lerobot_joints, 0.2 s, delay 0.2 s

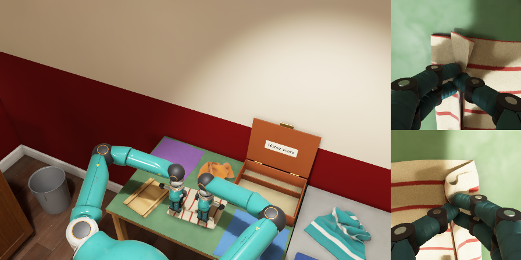R joints 131 56 -88 108 102 -80 -102, 484 -70 40, 0 0 -100, -100 0 0, 0, tips 0 -6 145, 12 5 146, -12 3 146. L joints 132 55 -89 109 -78 79 80, 477 59 39, 1 -1 -100, 100 0 1, 0, tips 0 7 146, 12 -4 146, -12 -5 147. Torso joints 297. Base. Camera -341 -406 1336, 68 32 -66, 43 -90 0
{"right_j1.pos": 130.6, "right_j2.pos": 56.1, "right_j3.pos": -88.3, "right_j4.pos": 107.5, "right_j5.pos": 101.7, "right_j6.pos": -80.4, "right_j7.pos": -101.8, "right_grip.pos": 0, "right_thumb_x.pos": 0.0, "right_thumb_y.pos": -6.2, "right_thumb_z.pos": 145.0, "right_index_x.pos": 11.5, "right_index_y.pos": 5.1, "right_index_z.pos": 146.0, "right_middle_x.pos": -11.5, "right_middle_y.pos": 3.5, "right_middle_z.pos": 146.0, "left_j1.pos": 131.6, "left_j2.pos": 54.9, "left_j3.pos": -89.0, "left_j4.pos": 108.6, "left_j5.pos": -78.5, "left_j6.pos": 79.4, "left_j7.pos": 80.4, "left_grip.pos": 0, "left_thumb_x.pos": 0.0, "left_thumb_y.pos": 6.9, "left_thumb_z.pos": 145.6, "left_index_x.pos": 11.5, "left_index_y.pos": -4.2, "left_index_z.pos": 146.4, "left_middle_x.pos": -11.5, "left_middle_y.pos": -4.8, "left_middle_z.pos": 146.5, "t1.pos": 297.1, "forward.pos": 0.0, "left.pos": 0.0, "turn_left.pos": 0.0}

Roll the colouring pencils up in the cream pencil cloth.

{"right_j1.pos": 130.4, "right_j2.pos": 55.9, "right_j3.pos": -88.2, "right_j4.pos": 106.4, "right_j5.pos": 101.6, "right_j6.pos": -80.7, "right_j7.pos": -102.6, "right_grip.pos": 9, "right_thumb_x.pos": 0.0, "right_thumb_y.pos": -18.8, "right_thumb_z.pos": 144.9, "right_index_x.pos": 11.5, "right_index_y.pos": 18.2, "right_index_z.pos": 146.4, "right_middle_x.pos": -11.5, "right_middle_y.pos": 18.1, "right_middle_z.pos": 146.5, "left_j1.pos": 131.4, "left_j2.pos": 54.8, "left_j3.pos": -88.9, "left_j4.pos": 107.7, "left_j5.pos": -78.4, "left_j6.pos": 79.7, "left_j7.pos": 79.7, "left_grip.pos": 8, "left_thumb_x.pos": 0.0, "left_thumb_y.pos": 18.4, "left_thumb_z.pos": 144.6, "left_index_x.pos": 11.5, "left_index_y.pos": -18.3, "left_index_z.pos": 145.9, "left_middle_x.pos": -11.5, "left_middle_y.pos": -17.9, "left_middle_z.pos": 146.1, "t1.pos": 297.1, "forward.pos": 0.0, "left.pos": 0.0, "turn_left.pos": 0.0}
